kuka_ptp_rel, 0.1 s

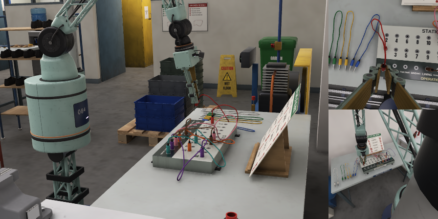R joints -15 38 128 23 4 -4, 658 182 173, 17 8 -98, -5 -100 -8, 14. Torso joints 235. Base. Camera 1190 -1620 633, -35 90 -26, 94 35 -4

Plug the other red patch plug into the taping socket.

PTP_REL {A1 0.16, A2 0.36, A3 2.72, A4 0.10, A5 -6.64, A6 -0.47}
GRIP(0.0)
